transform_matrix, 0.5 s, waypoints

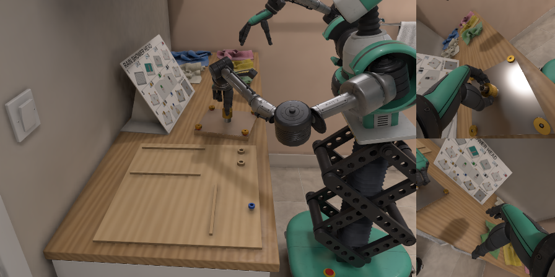R 400 -328 239, 0 0 -100, 100 0 0, 96, tips 15 -12 123, 21 106 124, 4 106 125, -13 107 122, -28 104 102. L 506 -22 68, 0 0 -100, -1 100 0, 32, tips 16 -25 124, 24 -72 125, 7 -72 125, -9 -40 60, -21 -40 55. Base. Camera 446 1185 625, 10 -87 -49, -100 -10 -3
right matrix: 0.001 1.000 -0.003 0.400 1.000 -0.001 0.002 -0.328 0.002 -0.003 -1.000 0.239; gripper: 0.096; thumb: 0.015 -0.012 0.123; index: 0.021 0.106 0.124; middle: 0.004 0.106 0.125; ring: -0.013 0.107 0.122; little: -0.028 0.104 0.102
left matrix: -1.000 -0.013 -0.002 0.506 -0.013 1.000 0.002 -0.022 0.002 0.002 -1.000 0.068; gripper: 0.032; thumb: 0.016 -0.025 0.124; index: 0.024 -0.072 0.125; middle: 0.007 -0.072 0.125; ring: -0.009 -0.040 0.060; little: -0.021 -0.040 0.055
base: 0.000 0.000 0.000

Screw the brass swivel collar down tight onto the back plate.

right matrix: 0.000 1.000 -0.003 0.400 1.000 0.000 0.003 -0.328 0.003 -0.003 -1.000 0.239
left matrix: -0.738 -0.675 -0.004 0.505 -0.675 0.738 -0.002 -0.023 0.005 0.001 -1.000 0.069; gripper: 0.038; thumb: 0.017 -0.022 0.124; index: 0.024 -0.075 0.125; middle: 0.007 -0.075 0.125; ring: -0.009 -0.040 0.061; little: -0.021 -0.040 0.056
